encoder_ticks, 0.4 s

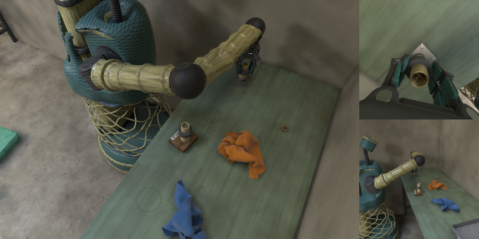R joints 116 9 78 99 114 79 -34, 616 201 76, 0 0 -100, -88 -48 0, 53. Torso joints 413. Base. Camera 810 -811 1003, -29 51 -81, 88 48 -1
3366,2153,2937,3176,3350,2950,1664,53,413,0,0,2048

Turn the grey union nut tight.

3422,2139,2874,3177,3403,2890,2193,44,413,0,0,2048
